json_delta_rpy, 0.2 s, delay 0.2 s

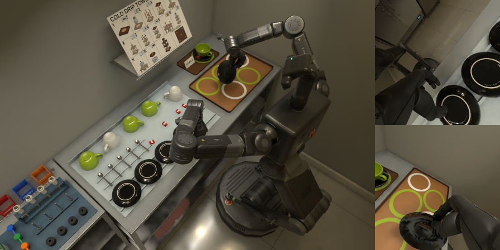R 516 -182 196, 8 11 -99, -3 -99 -11, 0, tips 16 38 124, 21 52 126, 5 51 125, -13 47 121, -28 49 110. L 358 288 89, 45 -5 -89, 88 -10 46, 52, tips 15 -14 124, 23 -81 125, 7 -80 125, -10 -40 66, -21 -39 59. Base. Camera -204 837 1284, 43 -39 -81, -67 -74 0

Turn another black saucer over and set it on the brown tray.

{"right": {"position": {"x": 7.6, "y": -22.5, "z": -6.9}, "rotation": {"roll": 4.2, "pitch": -2.6, "yaw": -6.8}}, "left": {"position": {"x": 0.1, "y": -0.4, "z": 0.1}}}
